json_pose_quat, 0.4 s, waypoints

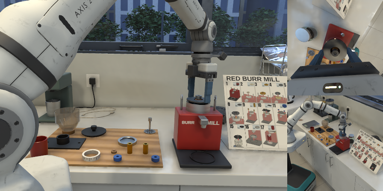R 623 282 1000, 0 0 -100, 3 -100 0, 77. Base. Camera 154 -308 1158, 39 90 -21, 92 -39 2
{"arm": {"position": [0.623, 0.282, 1.000], "rotation": [0.001, -1.000, -0.014, -0.002], "gripper": 0.077}, "base": [0.000, 0.000, 0.000]}

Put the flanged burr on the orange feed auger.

{"arm": {"position": [0.623, 0.282, 0.994], "rotation": [0.002, -1.000, -0.015, -0.004], "gripper": 0.064}, "base": [0.000, 0.000, 0.001]}
